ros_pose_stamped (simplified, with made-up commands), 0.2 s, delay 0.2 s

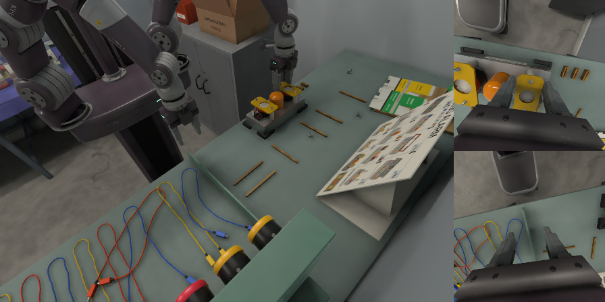R 315 59 141, 0 0 -100, 2 100 0, 57. L 319 491 105, 0 -1 -100, 0 100 -1, 57. Base. Camera 812 -111 618, -56 34 -75, 63 76 -13
right_pose: {position: {x: 0.3152, y: 0.0591, z: 0.1412}, orientation: {x: -0.009, y: -1.000, z: -0.002, w: 0.001}}
right_gripper: {position: 0.0569}
left_pose: {position: {x: 0.3193, y: 0.4910, z: 0.1054}, orientation: {x: 0.002, y: 1.000, z: -0.003, w: 0.002}}
left_gripper: {position: 0.0569}
base: {forward: 0.0000, left: 0.0000, turn_left: 0.000}

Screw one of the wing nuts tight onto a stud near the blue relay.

left_pose: {position: {x: 0.3351, y: 0.4865, z: 0.1384}, orientation: {x: -0.109, y: 0.994, z: -0.002, w: 0.003}}
left_gripper: {position: 0.0519}
base: {forward: 0.0000, left: 0.0001, turn_left: 0.000}
